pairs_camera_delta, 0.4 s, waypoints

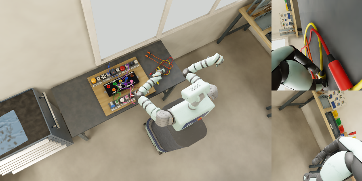R 767 -237 1885, 8 52 85, 79 -56 26, 11, tips 13 23 104, 13 55 105, 5 37 62. L 243 -220 2079, -28 -43 85, -95 28 -17, 1, tips 13 -30 104, 13 -49 106, 5 -37 59. Base. Camera 2694, 7 -33 -94

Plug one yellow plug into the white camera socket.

R: position x=+0 y=+0 z=+0 thumb thumb_x=+0 thumb_y=+0 thumb_z=+0 index index_x=-1 index_y=+1 index_z=+0 middle middle_x=+0 middle_y=+0 middle_z=+0 | L: position x=+3 y=-12 z=-32 rotation rx=-0.1 ry=-0.1 rz=+0.0 grip=-1 thumb thumb_x=+1 thumb_y=-10 thumb_z=-3 index index_x=+2 index_y=+13 index_z=-4 middle middle_x=+0 middle_y=+0 middle_z=-3 | base forward=+0 left=+0 turn_left=+0.0
